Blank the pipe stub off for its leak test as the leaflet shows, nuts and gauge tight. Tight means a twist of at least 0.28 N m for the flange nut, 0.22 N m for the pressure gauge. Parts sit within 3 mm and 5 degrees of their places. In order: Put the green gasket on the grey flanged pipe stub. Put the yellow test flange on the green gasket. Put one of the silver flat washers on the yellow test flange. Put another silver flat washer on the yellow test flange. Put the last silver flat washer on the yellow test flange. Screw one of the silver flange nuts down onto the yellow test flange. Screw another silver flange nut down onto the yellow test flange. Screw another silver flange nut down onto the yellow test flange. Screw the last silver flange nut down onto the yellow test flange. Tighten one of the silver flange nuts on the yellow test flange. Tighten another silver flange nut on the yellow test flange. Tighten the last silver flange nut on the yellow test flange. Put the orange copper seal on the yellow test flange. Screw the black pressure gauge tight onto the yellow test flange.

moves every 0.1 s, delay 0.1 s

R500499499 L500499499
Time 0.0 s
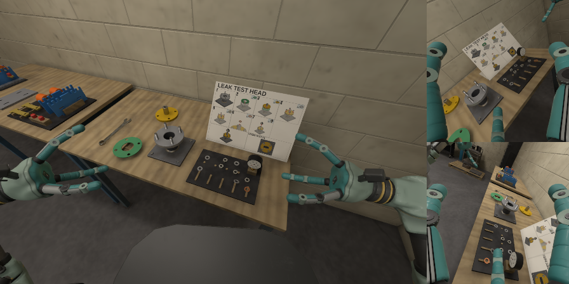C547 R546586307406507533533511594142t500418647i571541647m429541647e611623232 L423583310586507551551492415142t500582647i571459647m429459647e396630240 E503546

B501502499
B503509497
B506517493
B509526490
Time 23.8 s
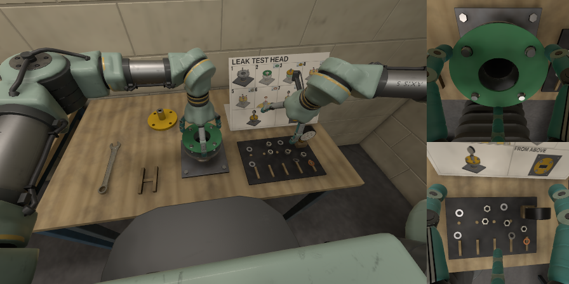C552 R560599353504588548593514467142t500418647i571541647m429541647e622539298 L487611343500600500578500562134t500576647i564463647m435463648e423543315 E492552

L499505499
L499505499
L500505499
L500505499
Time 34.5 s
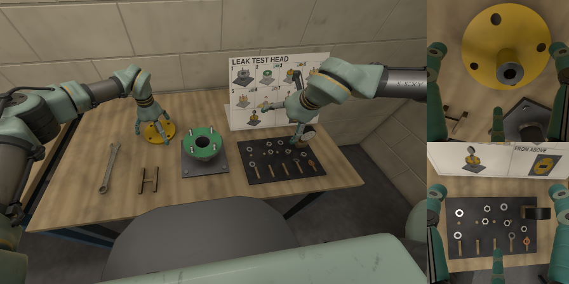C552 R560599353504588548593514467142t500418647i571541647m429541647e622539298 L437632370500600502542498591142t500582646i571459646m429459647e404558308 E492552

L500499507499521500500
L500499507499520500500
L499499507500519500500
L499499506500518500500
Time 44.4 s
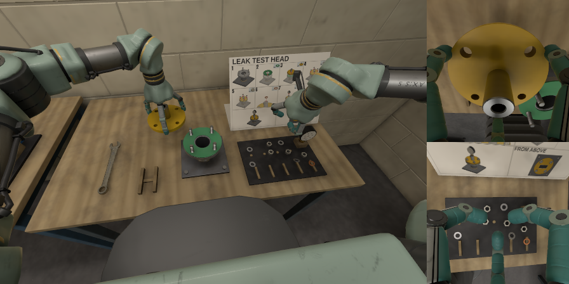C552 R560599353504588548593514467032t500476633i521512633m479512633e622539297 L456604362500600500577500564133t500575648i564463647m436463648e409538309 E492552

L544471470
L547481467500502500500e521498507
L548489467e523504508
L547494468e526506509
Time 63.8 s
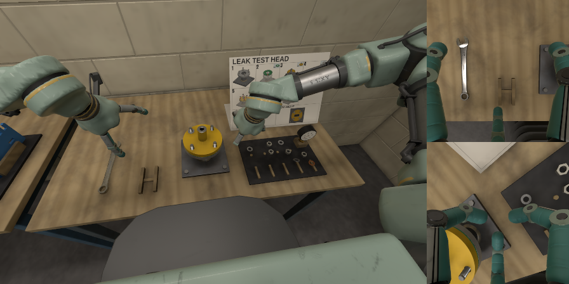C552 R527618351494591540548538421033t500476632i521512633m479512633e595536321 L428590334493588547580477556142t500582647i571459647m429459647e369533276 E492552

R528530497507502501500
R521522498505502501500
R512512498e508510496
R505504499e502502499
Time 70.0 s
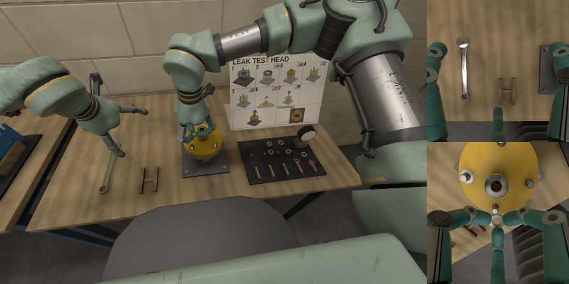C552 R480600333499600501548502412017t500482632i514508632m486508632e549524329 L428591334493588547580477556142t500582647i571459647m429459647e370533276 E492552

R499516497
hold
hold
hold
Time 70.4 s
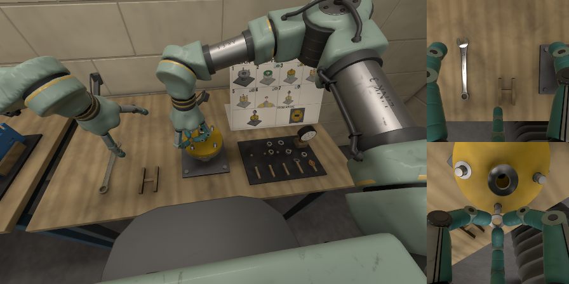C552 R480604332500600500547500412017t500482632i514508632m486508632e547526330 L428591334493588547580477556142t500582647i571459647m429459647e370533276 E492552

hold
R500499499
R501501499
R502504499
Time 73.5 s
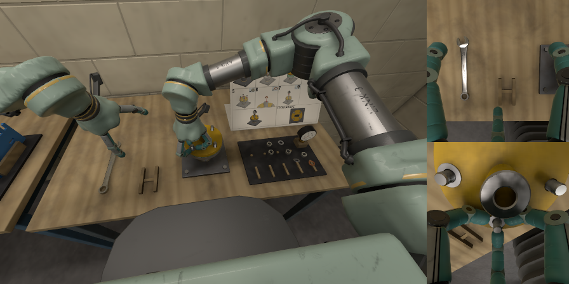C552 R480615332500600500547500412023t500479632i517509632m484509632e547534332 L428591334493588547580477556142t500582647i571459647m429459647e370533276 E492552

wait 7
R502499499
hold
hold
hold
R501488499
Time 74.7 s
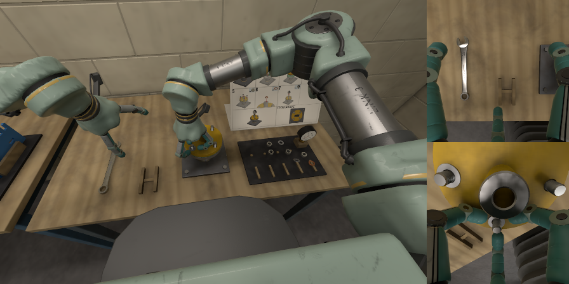C552 R480615332500600500547500412032t500476632i521512632m479512632e547534332 L428591334493588547580477556142t500582647i571459647m429459647e370533276 E492552

R502475499
R507460501501499500500
R516455503502498499500
R533465508505495498500
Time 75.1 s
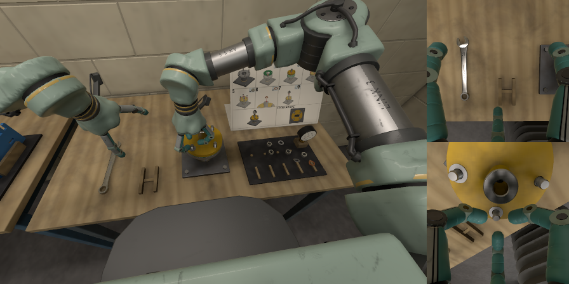C552 R482604333501600501548501412032t500476632i521512632m479512632e550526330 L428591334493588547580477556142t500582647i571459647m429459647e370533276 E492552

R548480512507493497500
R558495515509492497500
R561502516509492496500
R560508516509492496500
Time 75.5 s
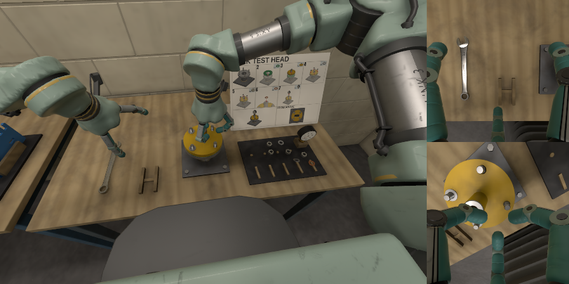C552 R498599338503599510555507417032t500476632i521512632m479512632e561520328 L428591334493588547580477556142t500582647i571459647m429459647e370533276 E492552

R559512516509492496500
R557518515509492496500
R556522515509493496500
R555524514509493496500e540511488
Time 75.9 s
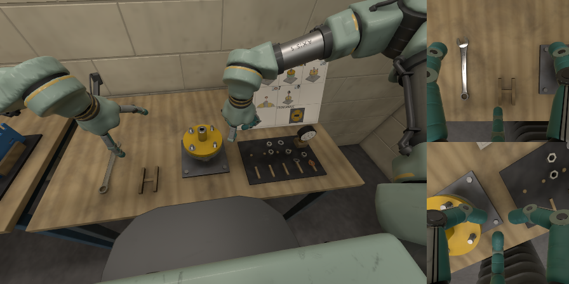C552 R522606345506597523565514425032t500476632i521512632m479512632e582521323 L428591334493588547580477556142t500582647i571459647m429459647e369533276 E492552

R556524515508493497500e541512485
R556524515508492497500e542516483
R555524515509492496500e545526482
R555525514509492496500e544532480
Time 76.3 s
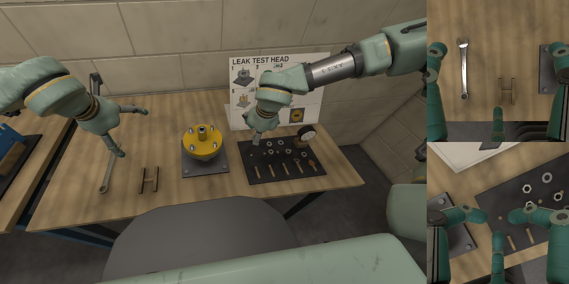C552 R539614351507594532571518432032t500476632i521512632m479512632e594525319 L428591334493588547580477556142t500582647i571459647m429459647e369533276 E492552

R555525514509493496500e545536476
R553524514508493497500e544537472
R550522513508494497500e539535471
R542517511507495497500e531526474
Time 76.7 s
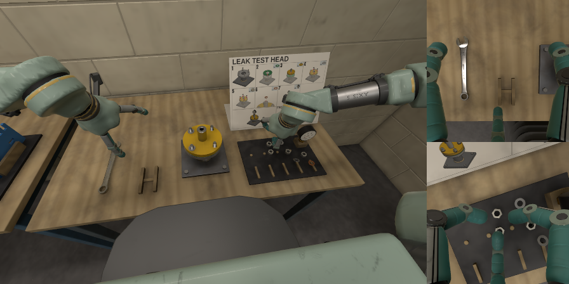C552 R561624358507590544579522442032t500476632i521512632m479512632e615540307 L428591334493588547580477556142t500582647i571459647m429459647e369533276 E492552

R532513508506496498500e521519480
R518507504e511511489
Re504506496
hold
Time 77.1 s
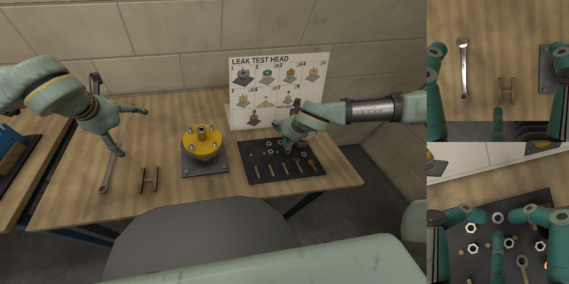C552 R569628360507587549581523447032t500476632i521512632m479512632e621545301 L428590334493588547580477556142t500582647i571459647m429459647e369533276 E492552

R500499499500500500500
hold
hold
Ri500501501
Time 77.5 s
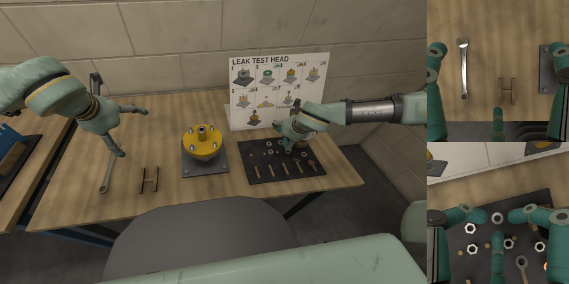C552 R569628360507587548581523447032t500476632i521512632m479512632e621545301 L428591334493588547580477556142t500582647i571459647m429459647e369533276 E492552

hold
R499499499
R498499499
hold
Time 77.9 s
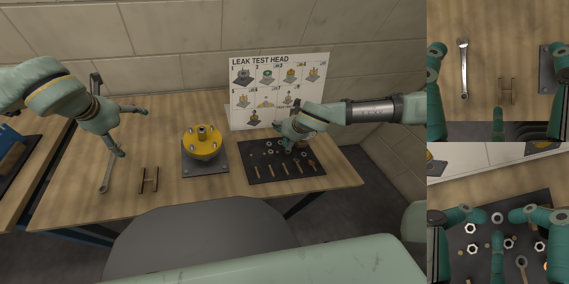C552 R569628360507587548581523447032t500476632i521512633m479512632e621545301 L428591334493588547580477556142t500582647i571459647m429459647e369533276 E492552

hold
hold
R500501499495500500500
R500505500490500501500
R500508501485500502500
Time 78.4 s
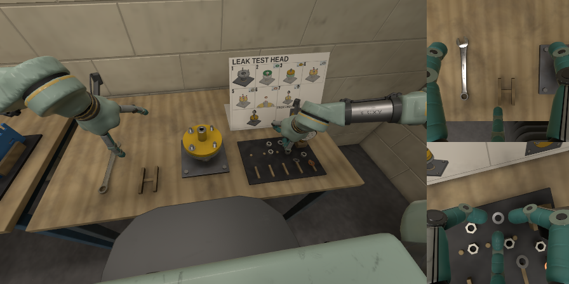C552 R569628360507589546581521446032t500476632i521512633m479512632e620545303 L428591334493588547580477556142t500582647i571459647m429459647e369533276 E492552

R500511501483500503500i499500499
R501511501481500504500
R501511501481500504500
R502511500481500504500i500501500
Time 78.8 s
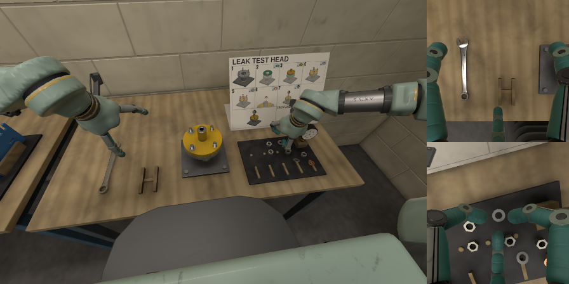C552 R569632360504597525581511442031t500476632i521511632m479512632e616544307 L428591334493588547580477556142t500582647i571459647m429459647e369533276 E492552

R502513500481500504500
R502514500484501503500i500502500
R503517499488501503500i500503500
R501513499i500501500
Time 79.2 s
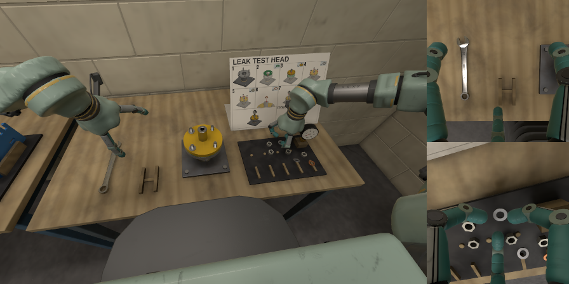C552 R569636360502600506581502441032t500476632i520512632m479512632e611545311 L428591334493588547580477556142t500582647i571459647m429459647e370533276 E492552

R501511498
R500506499500500501500i500499500
R499502499
R499499499500500500500
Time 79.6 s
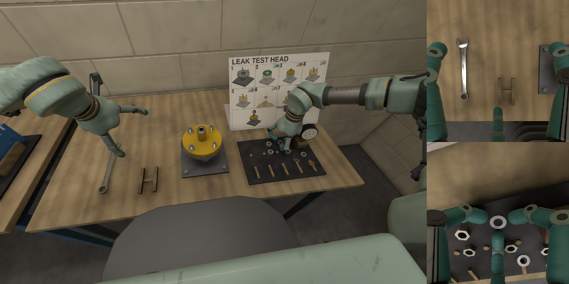C552 R569641360500600500580500441032t500476632i521512632m480512632e609548313 L428591334493588547580477556142t500582647i571459647m429459647e369533276 E492552

hold
hold
Rt500504500i497498500m503498500
Rt500505500i496498500m504498500
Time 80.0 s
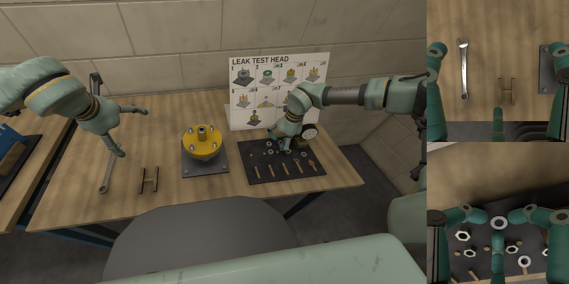C552 R569641360500600500580500441032t500476632i521512632m480512632e609548313 L428591334493588547580477556142t500582647i571459647m429459647e369533276 E492552

Ri496498500
Rt500503500i496498500m504498500
Rt500503500i496498500m504498500
Rt500503500i496498500m504498500
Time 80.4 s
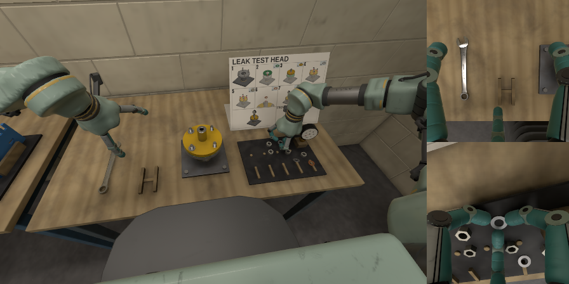C552 R569641360500600500580500441020t500482632i515509632m485509632e609548313 L428591334493588547580477556142t500582647i571459647m429459647e369533276 E492552

Rt500504500i496498500m504498500
Rt500499500i500499500m500499500
Rt500501499i497498498m503498498
Rt500503497i494496496m506496496
Rt500505497i493496495m507496495
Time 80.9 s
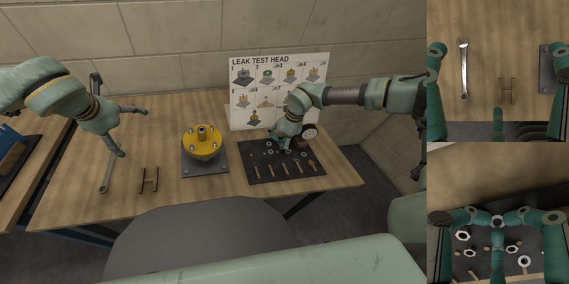C552 R569641360500600500580500441017t500482632i514508633m486508632e609548313 L428591334493588547580477556142t500582647i571459647m429459647e369533276 E492552

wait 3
R500491499
R498483499
R488474498504499500500
R477470496508498499500
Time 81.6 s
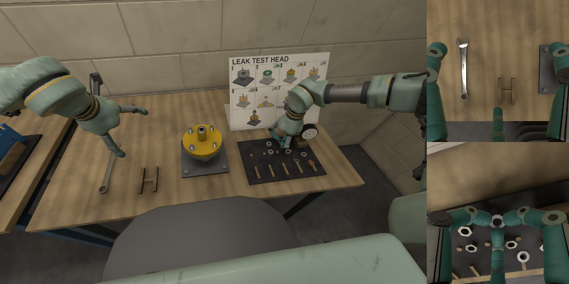C552 R568637360500600501581501441017t500482633i514508633m486508632e610546312 L428591334493588547580477556142t500582647i571459647m429459647e369533276 E492552

R465469495513496499500
R458470494517496499500e491482505
R454471494520495500500
R452470494520495501500
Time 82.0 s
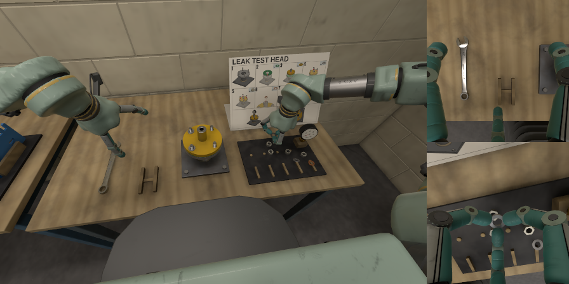C552 R554626359501598521584511446017t500482633i514508633m486508632e608539313 L428590334493588547580477556142t500582647i571459647m429459647e369533276 E492552

R451469494518495503500
R448468494514494504500
R448468494508494504500
R447468495502494503500
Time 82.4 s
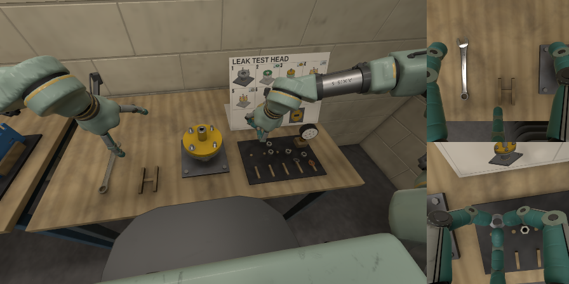C552 R538616358495592538586523454017t500482633i514508633m486508632e604536315 L428590334493588547580477556142t500582647i571459647m429459647e369533276 E492552

R447470496494494502500
R446474497488494500500
R448481497483494498500
R451487497481495496500
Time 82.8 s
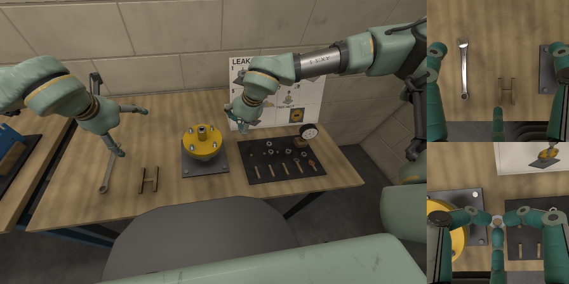C552 R516606356492596527589519459017t500482633i514508633m486508632e586528324 L428590334493588547580477556142t500582647i571459647m429459647e369533276 E492552

R455493497481495495500
R458497498483496495500
R464498497486496495500
R471499497490497496500
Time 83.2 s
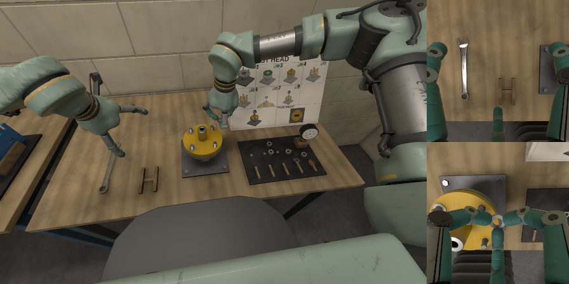C552 R500604355498600505592504462017t500482633i514508633m486508632e566527329 L428591334493588547580477556142t500582647i571459647m429459647e370533276 E492552

R482498497
hold
hold
hold
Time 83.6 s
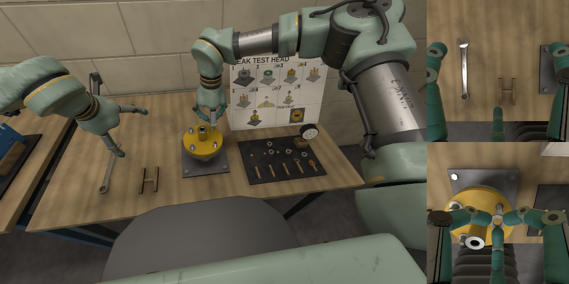C552 R496604354500600500593500463017t500482633i514508633m486508632e560527330 L428590334493588547580477556142t500582647i571459647m429459647e370533276 E492552

hold
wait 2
R502499500
hold
R503500500
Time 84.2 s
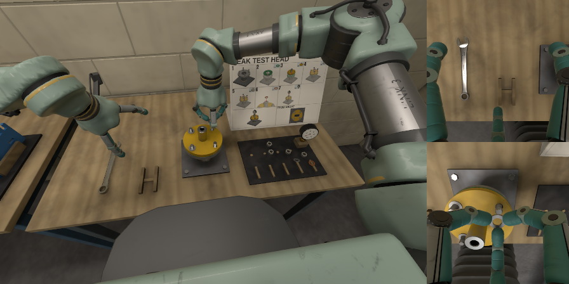C552 R496604354500600500593500463017t500482633i514508633m486508632e560528330 L428590334493588547580477556142t500582647i571459647m429459647e370533276 E492552

hold
hold
Ri492497495m506496496
hold
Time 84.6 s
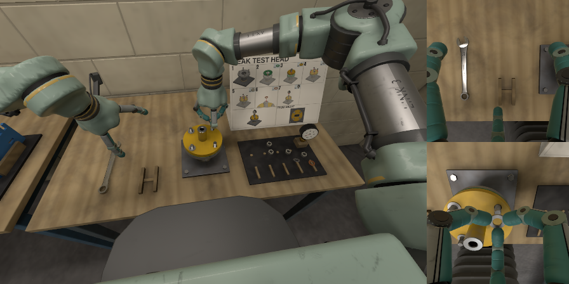C552 R496604354500600500593500463017t500482633i514508633m486508632e560528330 L428590334493588547580477556142t500582647i571459647m429459647e370533276 E492552

R501500498
R501502498
R501504498
R501505499
